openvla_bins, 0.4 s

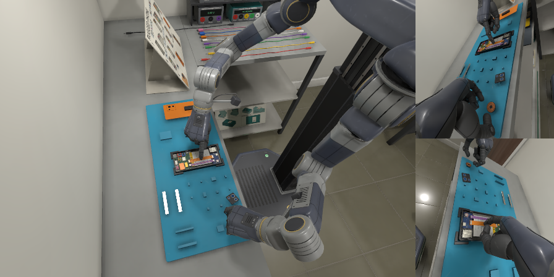R -20 10 825, -1 44 90, -27 86 -43, 0, tips 33 78 94, 29 109 121, 5 40 64, -10 37 59, -22 38 55. L 95 256 669, -5 57 82, 83 47 -28, 15, tips 17 -25 107, 17 -68 108, 6 -43 74, -10 -40 66, -21 -39 59. Base. Camera 1518, 5 -57 -82

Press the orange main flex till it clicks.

129 132 136 128 128 128 0 128 128 128 128 128 129 128 128 128 128 128 128 128 128 128 128 127 133 128 128 128 42 128 128 128 128 128 128 128 128 128 128 128 128 128 128 128 128 128 128
